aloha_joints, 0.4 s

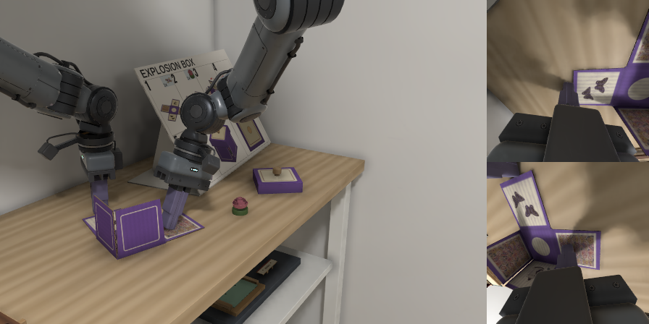R joints 19 2 -26 40 -56 -49 32, 352 -45 15, -25 32 -91, 55 -73 -41, 0. L joints 12 0 -29 54 -10 -65 -29, 422 98 14, 1 4 -100, -91 -41 -3, 0. Torso joints 786. Base. Camera -436 -154 410, 94 -4 -33, -4 -100 0
[0.214, 0.005, -0.505, 0.949, -0.166, -1.134, -0.505, 0.00, 0.338, 0.031, -0.449, 0.701, -0.971, -0.848, 0.555, 0.00, 0.786, 0.000, 0.000, 0.000]

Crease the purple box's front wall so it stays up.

[0.087, 0.007, -0.306, 1.112, -0.309, -1.061, -0.506, 0.00, 0.333, 0.032, -0.452, 0.696, -0.960, -0.843, 0.551, 0.00, 0.786, 0.000, 0.000, 0.000]
